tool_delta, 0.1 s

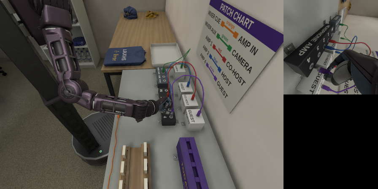R 124 530 390, 82 56 -14, 18 -1 98, 4, tips 14 27 104, 13 48 105, 6 38 53, -9 36 47, -18 35 43. Base. Camera 630, -3 72 69, 100 4 0

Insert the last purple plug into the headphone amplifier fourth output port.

R507500505500500500496t502511497i502491496m500500500r500500500l500500500 B500500500
